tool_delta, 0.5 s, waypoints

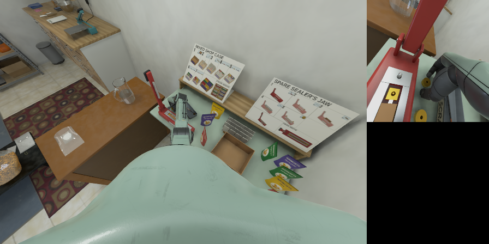R -94 876 673, 0 100 0, -51 0 86, 25, tips 19 25 148, 20 87 150, 8 53 90, -13 48 80. Camera 1644, 0 86 51, 100 0 0

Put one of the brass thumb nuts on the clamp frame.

R500500500500500500489t501507500i500495500m500500500r500500500
